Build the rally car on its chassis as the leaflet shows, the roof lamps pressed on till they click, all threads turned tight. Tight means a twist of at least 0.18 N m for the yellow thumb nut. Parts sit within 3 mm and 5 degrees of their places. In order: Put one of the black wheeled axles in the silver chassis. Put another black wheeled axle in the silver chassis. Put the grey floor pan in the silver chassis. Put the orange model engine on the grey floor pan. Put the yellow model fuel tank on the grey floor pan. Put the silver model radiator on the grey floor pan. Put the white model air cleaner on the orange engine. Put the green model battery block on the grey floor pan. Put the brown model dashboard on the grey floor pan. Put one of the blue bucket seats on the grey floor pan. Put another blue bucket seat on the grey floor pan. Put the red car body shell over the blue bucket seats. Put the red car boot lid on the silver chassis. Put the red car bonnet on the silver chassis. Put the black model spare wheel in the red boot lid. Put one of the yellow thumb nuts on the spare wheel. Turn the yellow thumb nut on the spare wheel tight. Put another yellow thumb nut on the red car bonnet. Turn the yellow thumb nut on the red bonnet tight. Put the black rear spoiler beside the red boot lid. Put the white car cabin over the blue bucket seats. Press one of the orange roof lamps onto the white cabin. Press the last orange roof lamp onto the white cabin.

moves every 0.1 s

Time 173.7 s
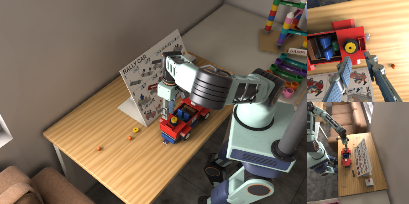C546 R513746470500600501449501414033e532637392

R477506503500465500506e493497512
R477509502500465500500e491499512
R477512502500465500500e490501512
R478513502500465501500e489502513
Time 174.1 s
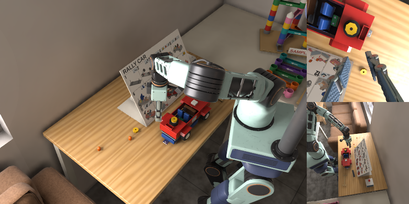C546 R503750471501600501500501400039e528637398

R478514503500465501500e489503513
R478514502500466500500e489505513
R478515502500466500500e488506513
R477516502500465501500e488507513
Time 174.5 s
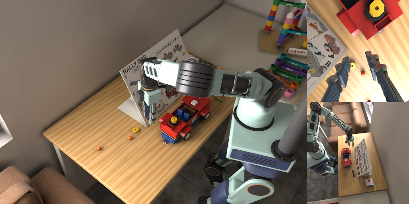C546 R493756472501600501551500414039e523639404

R477518502500465501500
R478519502500466501500
R479519502500468501500
R481518502500471500500
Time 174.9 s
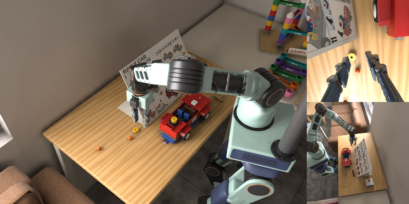C546 R483765474500600501587500450039e517643410

R485516502500477500500e490512508
R490514501500484501500
R495511500500491501500
R497505501500496501500
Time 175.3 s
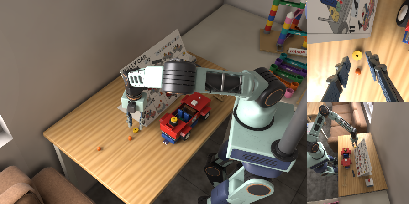C546 R479771474501600501597500474039e514648413

R499501500
hold
hold
R500509500
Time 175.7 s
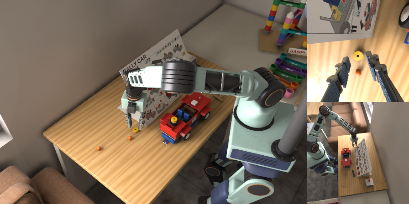C546 R479771474500600501597500475039e514648413

R500517500
R500517500
R500512500
R500506500500500500500
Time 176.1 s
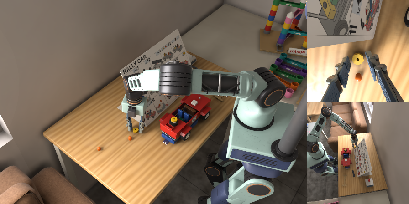C546 R479778474500600501597500475039e512651415

R500502500
hold
R500500500500500500479
hold
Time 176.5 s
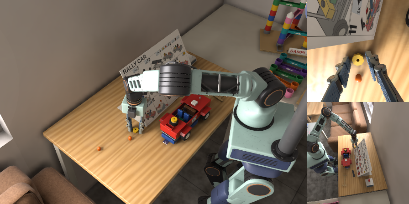C546 R479778474500600501597500475034e512652415

hold
hold
hold
hold
R500500500500500500491
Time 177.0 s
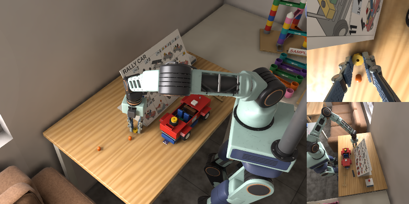C546 R479778474500600501597500475024e512652415

hold
hold
hold
hold
R501491500500499500500
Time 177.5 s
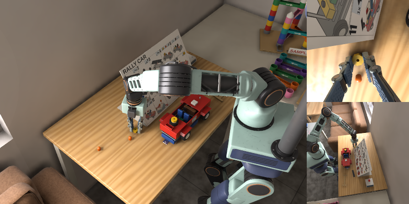C546 R479778474500600501597500475024e512652415

R504481501500497500500e507488496
R514472506500489500500e511478499
R526467512500480499500e514468505
R536465517500473499500e518461512
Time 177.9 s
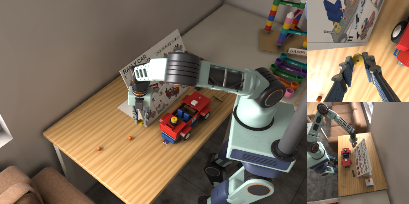C546 R487765477500600501600500497024e516642415

R541468519500469499500e520461517
R545473521500466499500e521463521
R546480521500465499500e520467524
R547485521500464499500e520470527
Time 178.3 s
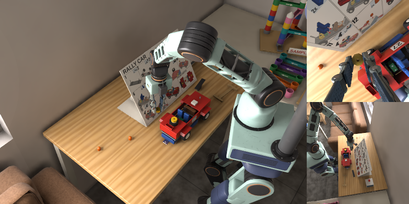C546 R507754486500600501589500546024e526625424

R546487521500464499500e521472529
R545488521500464499500e522475530
R545489522500465499500
R546492522500464499500
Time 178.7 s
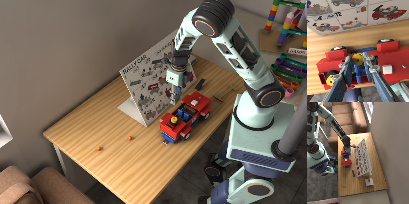C546 R527749494500600500552500585024e537613438

R546496522501464499500
R545499521501465499500
R545501520500466499500
R539504518500470500500e515495529
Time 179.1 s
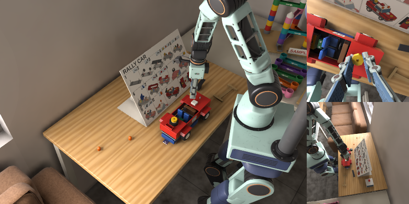C546 R547749502500600499503501600024e548606453

R531507515500476500500e509499525
R520509510501483499500e505502520
R512509505501490499500
R506505502
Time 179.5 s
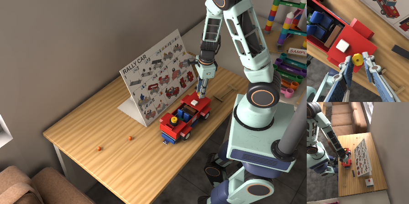C546 R555753506501600500481500598024e551606462

R502501501500499500500
hold
R499500500
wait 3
R499500500
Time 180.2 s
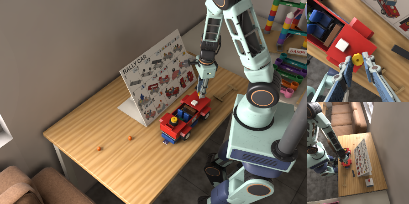C546 R555753506501600500481500598024e551606463

hold
hold
hold
R500505500
R500509500
